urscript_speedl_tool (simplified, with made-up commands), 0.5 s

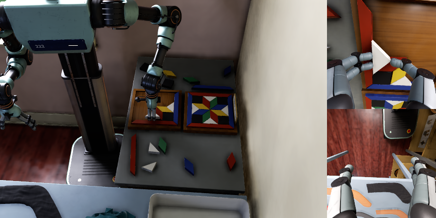R -684 1232 970, 0 100 0, 100 0 3, 126, tips 0 -75 146, 12 74 147, -12 74 147. L -69 1350 1135, -1 100 0, 5 0 100, 34, tips 0 26 130, 12 -25 131, -12 -25 131. Base. Camera 1402, -1 75 66, 100 1 0

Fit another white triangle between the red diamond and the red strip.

right: speedl(in_tool([0.000, 0.000, 0.000, 0.00, 0.00, 0.00]), a=5)
right: rq_move(0)
right: set_thumb([0.000, 0.000, 0.000])
right: set_index([0.000, 0.000, 0.000])
right: set_middle([0.000, 0.000, 0.000])
left: speedl(in_tool([-0.002, 0.000, 0.003, 0.00, 0.00, 0.01]), a=5)
left: rq_move(216)
left: set_thumb([0.000, 0.000, 0.000])
left: set_index([0.000, 0.000, 0.000])
left: set_middle([0.000, 0.000, 0.000])
set_base([0.000, 0.000, 0.000])
